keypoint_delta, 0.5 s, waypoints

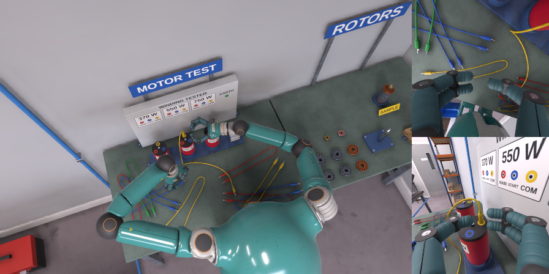R -145 1356 672, -99 14 2, 2 5 100, 20, tips 0 -20 129, 12 18 131, -12 18 131. L -193 1398 443, 8 100 1, 70 -6 71, 22, tips 0 20 130, 12 -19 130, -12 -19 130. Base. Camera 1548, -5 90 43, 100 5 0

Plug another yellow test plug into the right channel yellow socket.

R657449490528587497526577506t500499500i500501500m500501500 L699559521494504444467492469t500500499i500500500m500500500 B500500500
